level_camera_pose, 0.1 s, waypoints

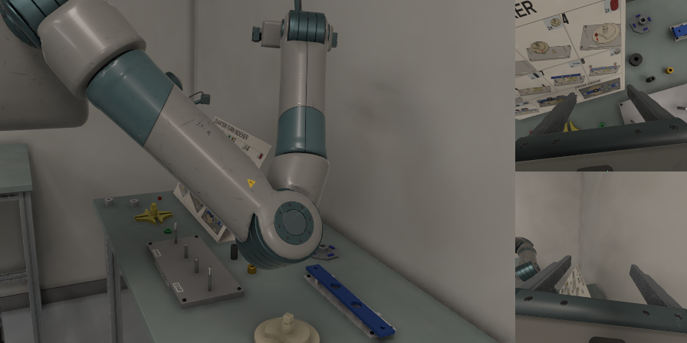R 70 42 1112, -3 7 100, 100 3 3, 128. L -126 419 1310, 40 91 12, 30 0 -96, 110. Base. Camera 592, 1 30 96, 100 -4 0
R517510528497507600600503503128 L469605578540591512530500404110 B500500500

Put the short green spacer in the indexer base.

L461612577539591512531499405086 B499500500
